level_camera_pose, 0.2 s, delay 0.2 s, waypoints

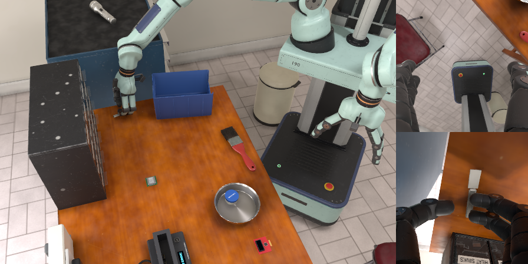R -316 1071 1076, -24 96 -14, 50 0 -87, 22, tips 0 -23 158, 15 21 160, -15 22 160. L 441 830 690, 0 100 0, -88 0 48, 152, tips 0 92 177, 15 -91 178, -15 -91 178. Camera 1084, 0 75 66, 100 0 0
R421768519476596486550500413022t500500500i500500500m500500500 L610707422500600500412500548152t500500500i500500500m500500500

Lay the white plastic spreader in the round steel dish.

R422766517482598490551500414023t500501500i500503502
